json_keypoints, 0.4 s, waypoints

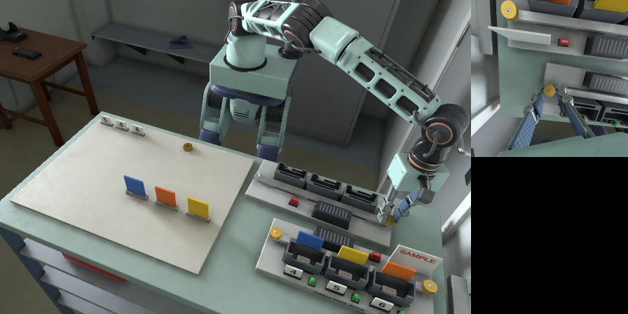R 460 516 944, 1 0 -100, 34 -94 0, 27. Base. Camera 1070 284 1616, -69 -20 -70, -32 95 5
{"arm": {"points": [459.2, 516.5, 1063.9, 451.9, 538.5, 943.9, 467.7, 494.2, 944.0]}, "base": [0.0, 0.0, 0.000]}

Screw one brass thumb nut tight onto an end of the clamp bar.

{"arm": {"points": [459.7, 516.9, 1063.7, 470.0, 532.0, 943.7, 449.7, 500.9, 943.8]}, "base": [0.0, -0.1, 0.000]}
